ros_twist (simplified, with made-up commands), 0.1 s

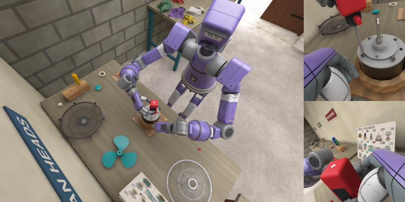R 437 -26 292, -54 69 -48, 78 62 1, 36, tips 15 19 124, 21 70 125, 4 71 125, -12 71 122. L 426 61 134, -26 -11 -96, -61 79 8, 46, tips 15 -16 124, 24 -77 126, 6 -77 126, -10 -40 66. Base. Camera 760 199 1040, -41 -30 -86, -69 72 8

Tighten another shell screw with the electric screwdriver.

right_twist: {linear: {x: 0.000, y: 0.000, z: 0.000}, angular: {x: 0.00, y: 0.00, z: 0.00}}
right_gripper: {position: 0.021}
right_thumb: {thumb_x: 0.000, thumb_y: 0.000, thumb_z: 0.000}
right_index: {index_x: 0.000, index_y: 0.000, index_z: 0.000}
right_middle: {middle_x: 0.000, middle_y: 0.000, middle_z: 0.000}
right_ring: {ring_x: 0.000, ring_y: 0.000, ring_z: 0.000}
left_twist: {linear: {x: 0.000, y: 0.000, z: 0.000}, angular: {x: 0.00, y: 0.00, z: 0.00}}
left_gripper: {position: 0.046}
left_thumb: {thumb_x: 0.000, thumb_y: 0.000, thumb_z: 0.000}
left_index: {index_x: 0.000, index_y: 0.000, index_z: 0.000}
left_middle: {middle_x: 0.000, middle_y: 0.000, middle_z: 0.000}
left_ring: {ring_x: 0.000, ring_y: 0.000, ring_z: 0.000}
cmd_vel: {linear: {x: 0.000, y: 0.000}, angular: {z: 0.00}}
